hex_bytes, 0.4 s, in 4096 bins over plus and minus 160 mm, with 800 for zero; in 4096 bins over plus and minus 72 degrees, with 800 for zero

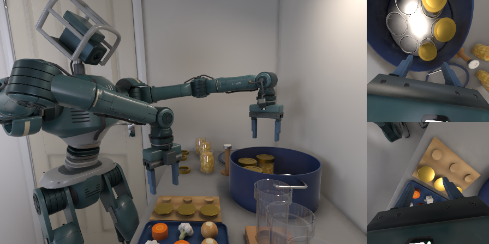R -69 294 607, 0 100 0, 76 0 65, 72. L 303 200 788, 0 100 -1, -73 1 68, 73. Base. Camera 392, -1 17 99, 100 4 0

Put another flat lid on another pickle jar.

8197CDABB80380885C58B80080080080080080055C800800800
